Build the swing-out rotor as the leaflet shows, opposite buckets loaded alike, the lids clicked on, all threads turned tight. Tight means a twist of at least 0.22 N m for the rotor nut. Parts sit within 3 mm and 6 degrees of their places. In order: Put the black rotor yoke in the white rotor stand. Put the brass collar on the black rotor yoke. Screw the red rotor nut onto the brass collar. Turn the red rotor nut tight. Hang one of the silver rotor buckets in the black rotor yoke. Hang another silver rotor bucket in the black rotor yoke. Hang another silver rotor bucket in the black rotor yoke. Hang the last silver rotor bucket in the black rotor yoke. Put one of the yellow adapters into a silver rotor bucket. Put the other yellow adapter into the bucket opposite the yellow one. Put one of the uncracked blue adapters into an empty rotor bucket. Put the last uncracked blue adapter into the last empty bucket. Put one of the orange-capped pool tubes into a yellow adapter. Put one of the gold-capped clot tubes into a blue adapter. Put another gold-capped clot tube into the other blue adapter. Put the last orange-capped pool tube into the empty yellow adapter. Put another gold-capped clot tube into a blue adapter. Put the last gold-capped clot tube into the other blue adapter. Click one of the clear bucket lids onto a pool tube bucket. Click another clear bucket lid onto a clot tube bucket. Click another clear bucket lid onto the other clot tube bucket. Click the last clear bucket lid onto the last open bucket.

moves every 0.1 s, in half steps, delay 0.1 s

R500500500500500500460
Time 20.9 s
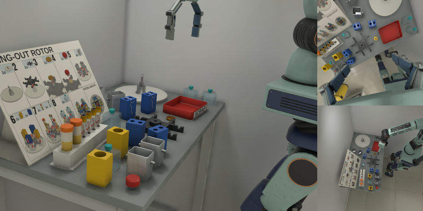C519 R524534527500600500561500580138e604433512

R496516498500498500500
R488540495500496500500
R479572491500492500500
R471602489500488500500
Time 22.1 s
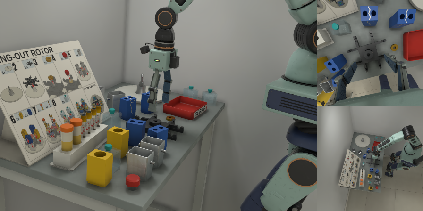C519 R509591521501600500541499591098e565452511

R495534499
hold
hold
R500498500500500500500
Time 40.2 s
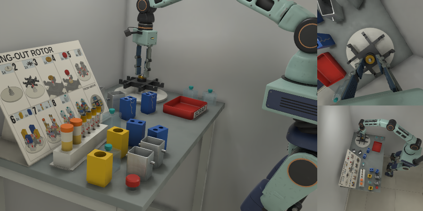C519 R491585614500600500431500573043e559489567

R502454423500496500500
R502474395499494498500
R502494379499492498500e503436438
R501500374499492498500e502444436
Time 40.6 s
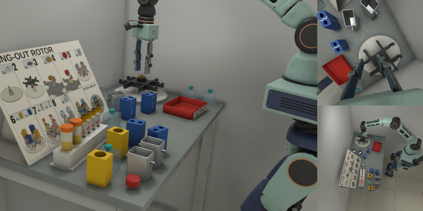C519 R491577595500600500428500570047e562474559

R502500376499492498500
R502502376499492498500
R503504373500492500500
R501502374500492500500
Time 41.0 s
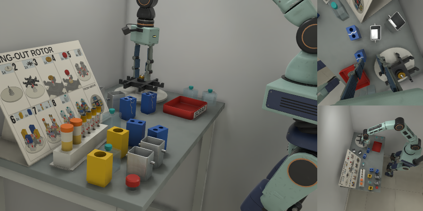C519 R492578568500600501424500565047e563463545

R501502374499492498500
R501502374499492498500
R501502374499492498500
R503502373498492501500
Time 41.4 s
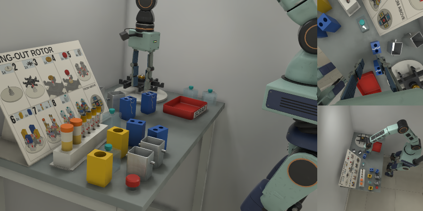C519 R492578540500600501420500560047e563458533

R501504374498492501500
R502504376499492498500
R502504376499494498500
R503502373500494500500
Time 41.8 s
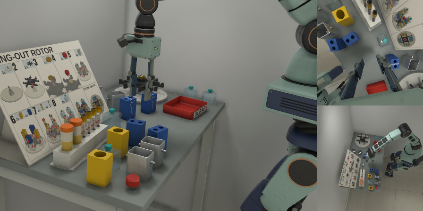C519 R493579512500600501417500556047e562456521

R501502374498492501500
R501502374498492501500
R500502377500492500500
R501502374500492500500
